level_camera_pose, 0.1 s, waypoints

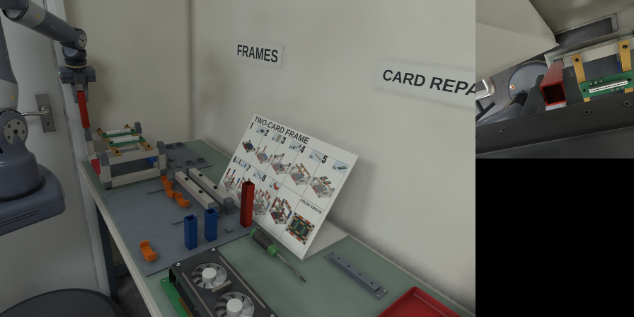R -580 292 1136, -12 98 18, 82 0 57, 25. Base. Camera 547, 2 41 91, 100 -5 0
R355573534488598518582500557025 B500500500

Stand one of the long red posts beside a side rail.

R355575535488598518582500557000
